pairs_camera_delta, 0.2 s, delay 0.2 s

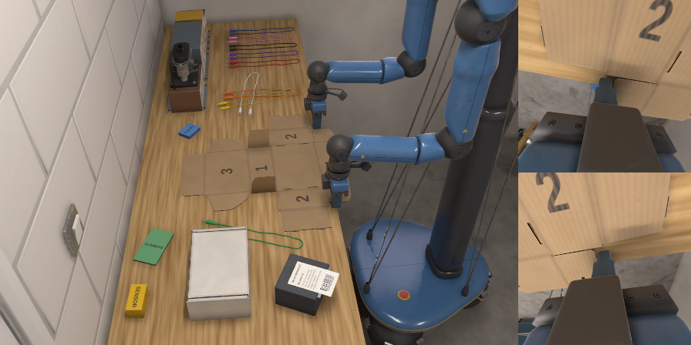R 210 -173 1953, 5 75 67, -7 -66 75, 0. L 237 95 1652, 5 74 67, -7 -66 74, 0. Base. Camera 2056, -5 -74 -67

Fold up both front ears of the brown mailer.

R: position x=+1 y=+8 z=-6 rotation rx=-0.1 ry=+0.4 rz=+0.3 | L: position x=-1 y=-5 z=+9 rotation rx=+0.0 ry=-0.1 rz=+0.1 grip=+1 | base forward=+0 left=+0 turn_left=+0.0
